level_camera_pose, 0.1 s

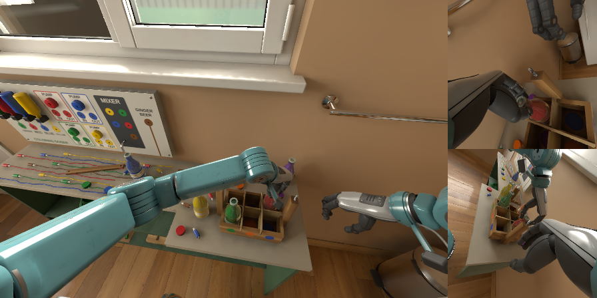R 302 447 192, 0 100 0, -69 0 73, 35, tips 15 22 124, 21 72 125, 4 72 125. L 171 493 309, 1 100 1, -82 1 -57, 18, tips 15 -29 124, 21 -62 126, 4 -62 125. Base. Camera 640, 0 69 73, 100 0 0
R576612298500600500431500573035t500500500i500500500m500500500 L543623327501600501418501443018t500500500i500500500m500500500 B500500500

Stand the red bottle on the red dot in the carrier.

Rt500499500i500501500 L542625327500600501418500443019t500501500i500499500m500499500
